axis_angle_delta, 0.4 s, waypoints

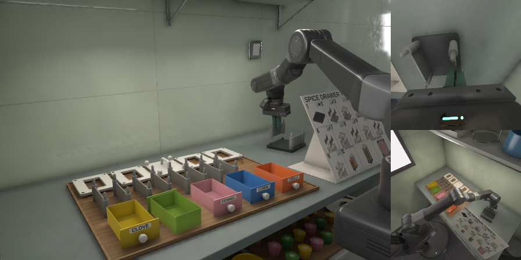R 736 -390 74, 4 -20 -98, 98 19 0, 3. Base. Camera -141 702 410, 78 -57 -24, -59 -80 -3

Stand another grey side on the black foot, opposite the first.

position: 0.0 -0.1 -2.2; rotation: -0.72 0.33 0.62 0.4; gripper: 0.0
base: 0.0 0.0 0.0
